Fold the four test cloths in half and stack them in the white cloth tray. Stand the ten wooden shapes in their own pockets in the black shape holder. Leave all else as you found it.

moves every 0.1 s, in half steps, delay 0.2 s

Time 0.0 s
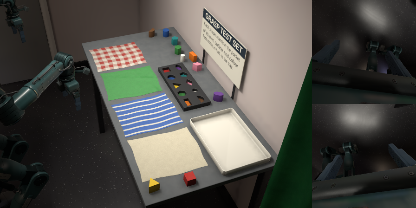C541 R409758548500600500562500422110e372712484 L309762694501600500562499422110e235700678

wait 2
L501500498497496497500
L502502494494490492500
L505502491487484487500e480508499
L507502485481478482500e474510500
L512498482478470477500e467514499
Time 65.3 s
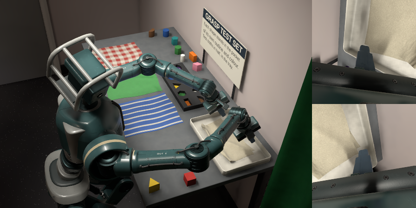C541 R609795530546587518582451530000e538744460 L586797573546587517419549470000e493741594

R515528504 L516524506
R512528505 L516522506
R509524505500500497500 L513520503
R509520502 L510516503
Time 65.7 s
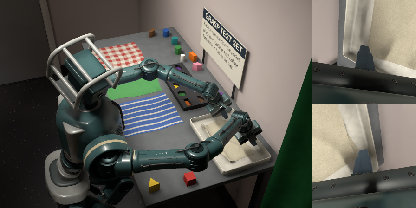C541 R612801532546587518582451530000e538748464 L589802574546587517419550470000e494745591

L506510502
hold
hold
R500500500
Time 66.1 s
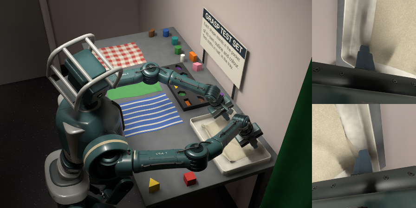C541 R613804532547586518581450530000e538750465 L591804575547587517419550470000e495747589

R500502500
R499506502 L502504501
R496510502499500502500 L500508500
R495514503 L500514500e500500497
R496514502 L500512500
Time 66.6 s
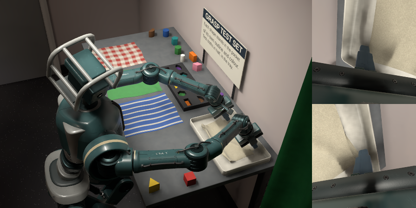C541 R613805532547586518581450530000e538750465 L591805575547587517419550470000e495748589

L500506500
hold
R500500500 L500504500
hold
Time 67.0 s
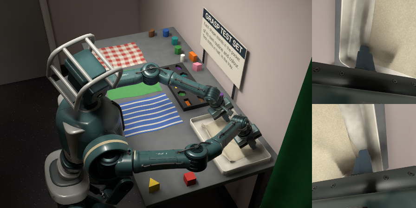C541 R612807533547587517581450530000e538751465 L591806575547587517419550470000e495748589

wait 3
R500502500
R500504500
R500506500
R500506500
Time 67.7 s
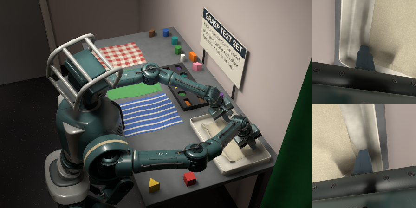C541 R612807533547587517581450530000e538751465 L591806575547587517419550470000e495748589

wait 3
R500508500 L500506500
R500506500
L500504500
R500506497 L499504502
R501506496 L497504503
R501506493 L496504505
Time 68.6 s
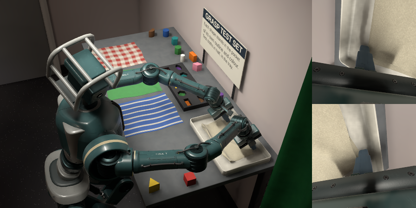C541 R612807533547587518581450530000e538751465 L591806575547587517419550470000e495748589

R501506493 L496504505
R501506493 L498504506
R501506493499502502500 L496504507
R502506491 L496504507
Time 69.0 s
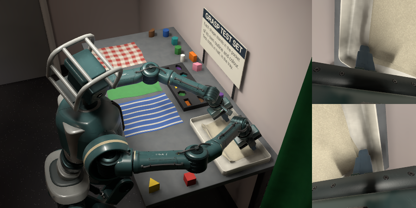C541 R612807532547587518581450530000e538751464 L591806575547587517419550470000e495747590

R502506491 L496506507
R502506491 L496504507
R501506493
hold
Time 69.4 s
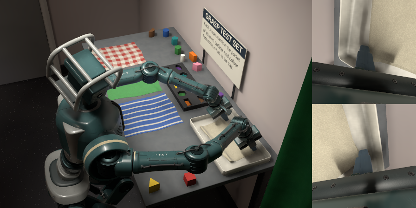C541 R612807530547587517581450530000e538751463 L590806576547587517419550470000e494747592

L499504502
hold
hold
R500496497 L499496502
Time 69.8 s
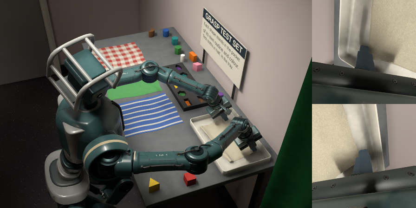C541 R612807530547587517581450530000e538751463 L590806577547587517419550470000e494747592

R500486497 L496484502
R496472499 L497470500
R493462499 L496462499
R492456501500500503500 L493458499500502503500
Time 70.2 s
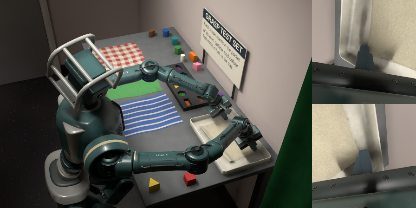C541 R612804530546587517582451530000e538750462 L589803577547587517419550470000e494745593

R486452501499500504510 L486454501499502504510
R466452506498498506508 L469452503498500506508
R446452512498498509511 L451452509496500507513
R427454520495500512500 L435454513497500510500e468456551
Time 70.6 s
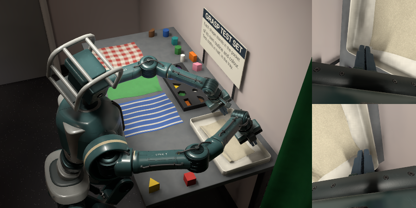C541 R608795530544588516583453531006e538745460 L586794577544588517417547470006e492740596

R417456522496500515512e496462492 L423458515494500513510e461456553
R408460523496500515500 L416462517496500515500
R408464523496500515506 L416464517496500515506
R406468526496500515500 L415468518496500515500
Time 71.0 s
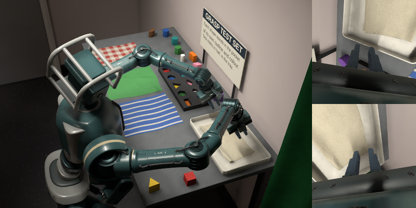C541 R592786533537592514586461532021e537738458 L571785580537592514414540469021e484731608

R406470529496500515504 L413472521494500513504
R404476532495500512500e494474516 L409478526494500513500e444480552
R402480534495500512500 L409482529494500513500e441482550
R402486534495500512500 L408486530497500513500
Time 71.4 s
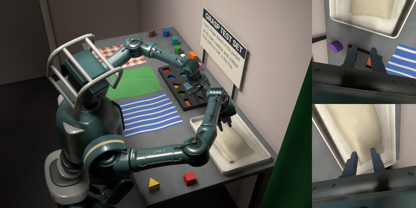C541 R572780538529595511589469533031e536733459 L553779584529595511411531468031e473727619

R403490536497500513504 L406490532497500513504
R404494535497500513500 L406496532495500512500
R405494536495498512500 L408496533495500512500
R404494538495498512500 L407496535495500512500e429502540
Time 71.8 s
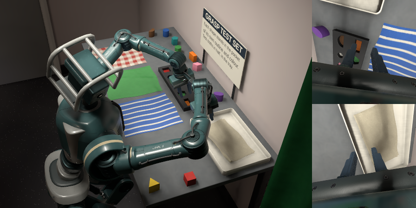C541 R552778545521597508592478533035e535730465 L533777590522597508408523467035e460726629

R404496538495500512504 L407496535495498512504
R403496536495500512500e489488545 L405498533495498512500
R404496535495500512500e486488548 L407496535497500513500
R405494536498500512500e485490550 L407496535497500513500
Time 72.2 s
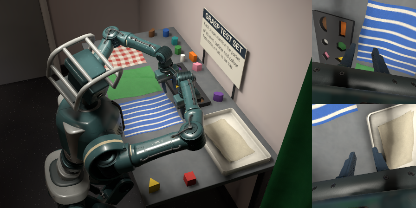C541 R532777552513599504593486534039e534728474 L514776597514599505407515466039e444727637

R404494538498500512503e482490550 L408496533495500512503
R407494535497500510500 L409496532495500512500
R412496534497500510500 L415496531495500512500
R425496529497500510500 L426498527497500510500
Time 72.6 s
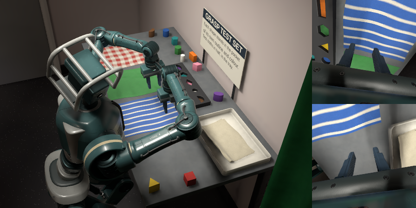C541 R512776559506600502594494535042e530726484 L495775604507600502406507466042e428732642

R440498523498500509500 L440498523498500509500
R456498516498500506500 L456498516
R471498510 L474498510499500504500
L486500504
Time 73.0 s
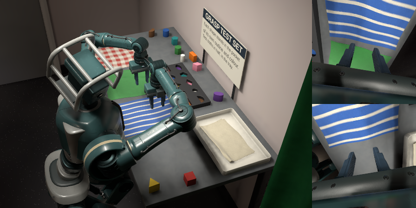C541 R499775563501600500594500534042e526726493 L482775609501600500406502466042e417737643

L496500502
R500500500
hold
R500502500 L500502500
R500512500 L500510500
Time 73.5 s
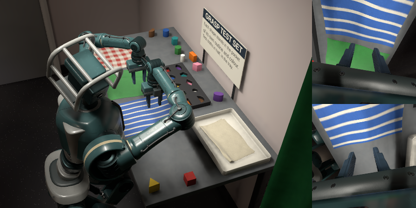C541 R497775564500600500594500534042e526726494 L481775609500600500406500466042e415737643

R502524501 L502524501
R502542504 L500542503
R501558506 L502556501
R500568503e506528505 L502566501
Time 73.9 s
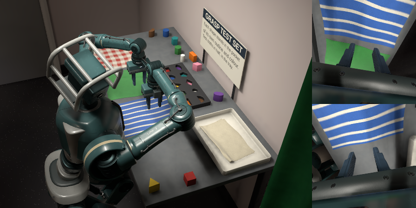C541 R497780564500600500594500535042e527728494 L481780610500600500406500466042e415739643

R500568503e505526504 L502568501
R500566503 L500564503
R500560503 L499560502e494508501
R502552501 L500552500
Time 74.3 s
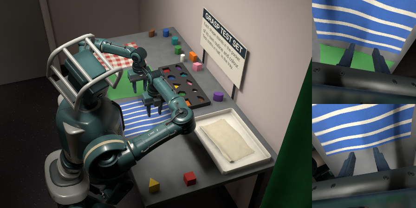C541 R497793565500600500594500535042e528734495 L481793610500600500406500466042e414743643

R502548501 L500546500
R502544501 L500542500
R500538500 L500536500
R500532500 L500530500
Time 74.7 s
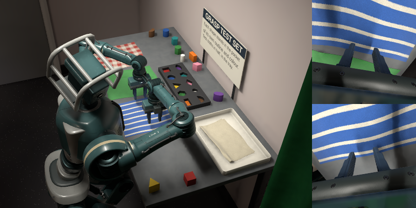C541 R497804566499600500594500535042e528740496 L481803610500600500406500466042e414744644

R500526500 L500524500
L500516500
R500504500
hold
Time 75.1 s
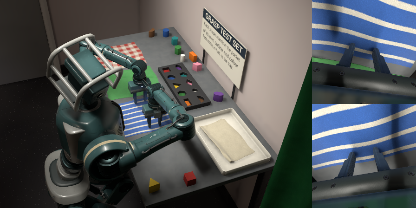C541 R497809566499600500594500535042e528743496 L481809610500600500406500466042e414745644

hold
R500502500 L500502500
R500506500 L500504500
R501508498 L500506500
R501508498 L500508500
R500508500 L500508500
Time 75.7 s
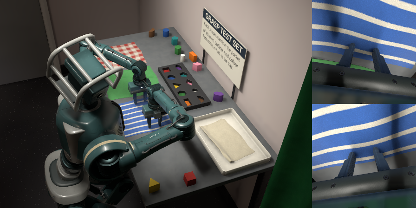C541 R497810566499600500594500535042e528743496 L481809610500600500406500466042e414745644

R500510500 L500510500
hold
L500508500
hold
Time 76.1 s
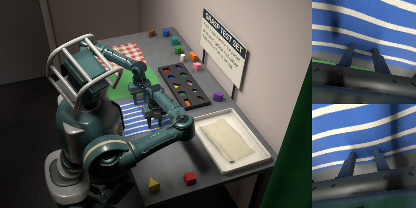C541 R497810566500600501594500535042e528743497 L481810610500600501406501466042e414745644

L500506500
hold
R501508498
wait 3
R500508500498500499500
R500508500500500497500
hold
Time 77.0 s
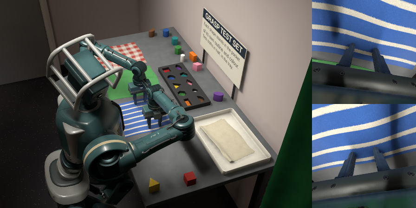C541 R497810566501600501594499535042e528743497 L481810610500600501406500466042e414745644

L500508500
hold
R501510498
L500506500
R501508498
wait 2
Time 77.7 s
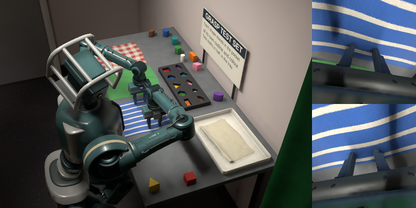C541 R497810566501600501594498535042e528743497 L481810610500600500406500466042e414745644

R500508500500500500490 L500506500500498500490
R500510500500500500490 L500506500500498500490
R501508498500500500490 L500508500499500502490
R501508498500500500490 L500508500499500502490
R503510500500500500490 L500508500500500500490
R503508500500500500490 L497508500500500500490
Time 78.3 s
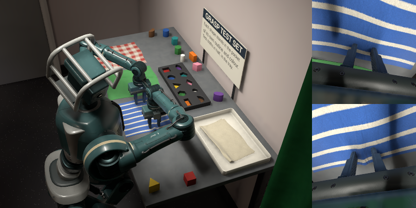C541 R497810566501600501594498535027e528743497 L481810610500600501406500465029e415745644

R503508500500500500490 L499508502499500502490
R503508500500500500492 L499508502499500502492
R500510500500500500493 L499506502499500502492
L500508500500500500495
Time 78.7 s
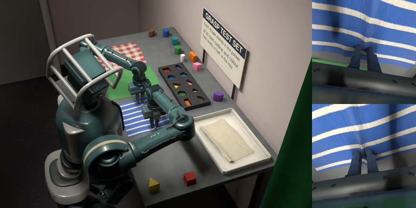C541 R497810566501600501594499535009e528743497 L481810610500600501406501465013e415745644

R501508498 L500508500499500502495
hold
L497508500
hold
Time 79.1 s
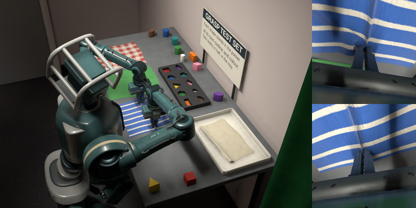C541 R497810566501600501594498535004e528743496 L481810610501600500406501465007e414745644

hold
hold
hold
R503510500
hold
hold
R501508498
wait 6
R503510500
hold
R503508500
hold
hold
hold
hold
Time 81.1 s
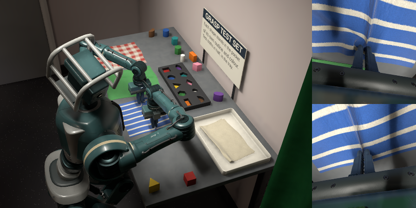C541 R497810566501600502594498535004e528743497 L481810610501600500406501465007e414746644

hold
R501510498
hold
R503508500
hold
hold
hold
hold
R501510498
hold
hold
R503508500
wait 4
R501510498
hold
hold
hold
R503508500 L497508500502500501517
R503506500 L497506500
L499504502
R501504498498500499495 L498504499499500502500
L500504500499500502523
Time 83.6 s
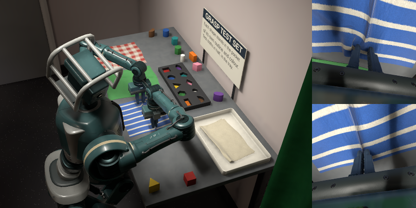C541 R497810566501600501594499535004e528743496 L481810610501600501406501465023e414746644

hold
hold
hold
hold
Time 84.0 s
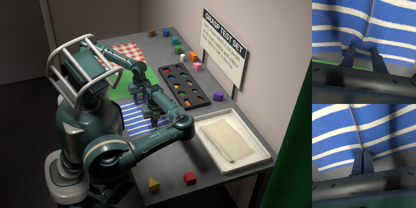C541 R497810566502600501594498535002e528743497 L481810610500600500406500465045e415746644

hold
L502502501
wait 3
L502504501
L502506501
hold
L502508501
hold
hold
L502508501500500500490
L502508501500500500490
L499508502499500502490
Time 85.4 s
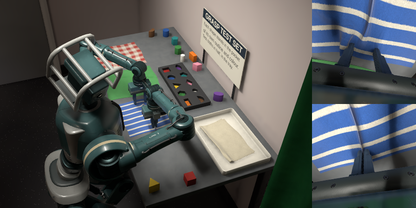C541 R497810566502600501594498535002e528743497 L481810610500600501406500465046e415746644

L497508500499500502490
L497508500499500502490
L497508500499500502490
L497508500499500502490
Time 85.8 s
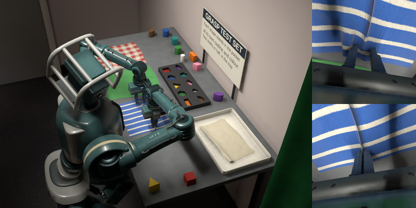C541 R497810566501600501594498535002e528743497 L482810610501600501406501465025e415746644

L496508499499500502490
L494510498500500503492
L494510498500500503495
hold
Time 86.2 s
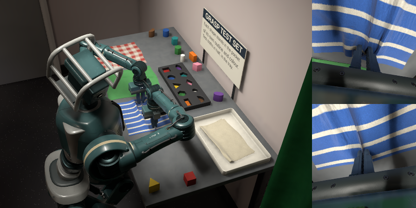C541 R497810566501600501594498535002e528743497 L482810610501600500406501465008e414746644

L497508500
hold
hold
hold
hold
L497510500
hold
L497508500
hold
hold
hold
hold
L497510500
hold
L497508500
hold
hold
hold
hold
L497510500
hold
L497508500
hold
hold
hold
L497510500
hold
L497508500
hold
hold
hold
L497510500
hold
L497508500
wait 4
L497510500
hold
L497508500
hold
hold
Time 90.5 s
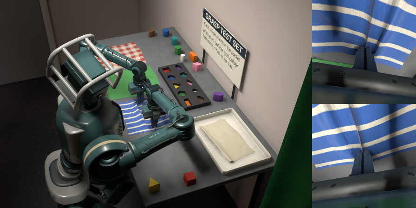C541 R497810566501600501594498535002e528743497 L481810610501600501406501465003e414746644

hold
L497506500
hold
R501506498
L497504500
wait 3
R501498498 L497496500
R501486498499500502500 L497486500
R500470500 L500472500
R500458500 L500460500
R500450500 L500452500
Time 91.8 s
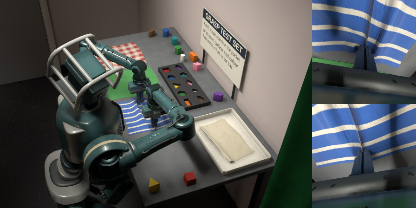C541 R497807566501600501594499535002e528742496 L481807610500600500406500465003e414745644

R500446500 L499446502
R500444500 L499446502499500502500
R500444500499500502500 L502444501
R500444500e494468498 L502446501
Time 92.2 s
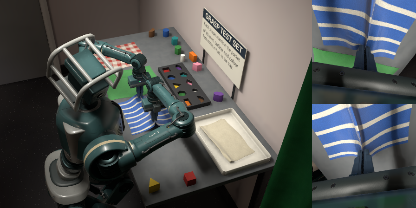C541 R497796566501600501594499535002e528737496 L481796610500600500406500465003e413743644

R501444498 L500446500
R500442500 L500446500
R501444498 L503446500
R504446495 L504448498
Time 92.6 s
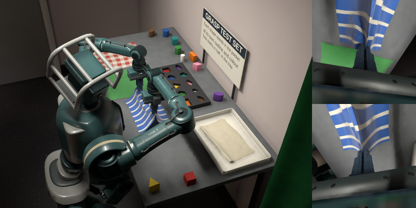C541 R497784566501600500594499535002e527731495 L481784610500600500406500465003e414741643

R509446492 L508448494e515474497
R515450489 L516450490501502498500
R523454485501500498500 L523452485
R529458480 L529460480501500498500
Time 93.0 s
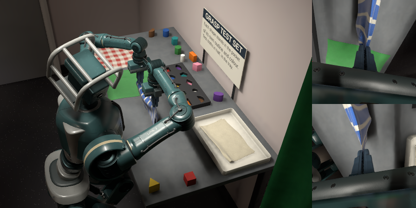C541 R499773564501600500594499535002e526726493 L483773609501600500406500466003e418736643

R533464475501500496500e507478469 L533464475501500496500
R534470474e507480467 L534470474501500496500
R532474477501500496500 L532474477501500496500
R525480482 L524482483
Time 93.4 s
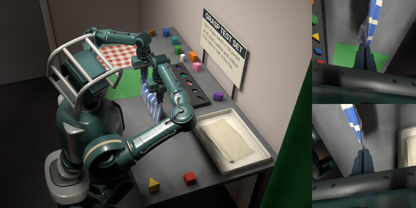C541 R506766560503600501594497534002e528722487 L489765604503600501406503466003e425730641

R517486488 L516486487501500498500
R508494494 L508494494501500498500
hold
hold
